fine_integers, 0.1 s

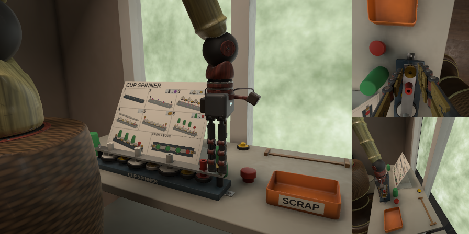R 308 -384 86, 0 0 -100, -100 9 0, 36. Camera -302 -488 338, 92 33 -21, 33 -94 -4
30769,-38449,8639,-21146,23218,52,3620

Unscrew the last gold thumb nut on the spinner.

30726,-38530,8661,-14662,27778,-66,3624
